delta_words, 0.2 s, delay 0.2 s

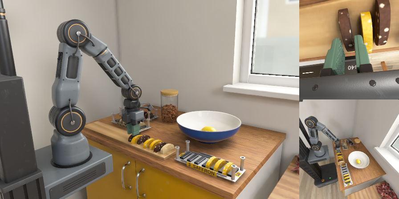R -88 406 1024, 0 100 -1, 74 0 -67, 20. Base. Camera 1362, -1 24 97, 100 3 0

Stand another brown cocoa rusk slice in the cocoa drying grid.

R right 3 down 17 away 3 close 9 B500500500
